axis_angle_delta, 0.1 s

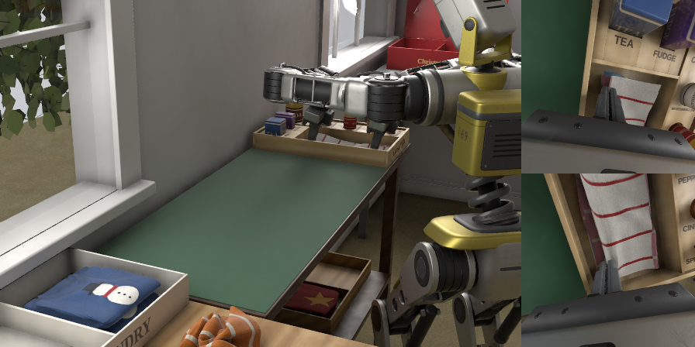R 455 92 39, 28 9 -96, 78 -60 18, 2. L 564 251 39, 28 10 -95, 78 -60 17, 2. Base. Camera -1429 785 678, 92 -18 -34, -18 -98 1

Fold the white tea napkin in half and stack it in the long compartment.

right position: -0.1 -0.1 0.0; rotation: 0.11 0.99 -0.04 0.4; gripper: 1.2
left position: 0.0 0.1 0.0; rotation: 0.98 -0.22 -0.02 0.5; gripper: 1.7
base: 0.0 0.0 0.0
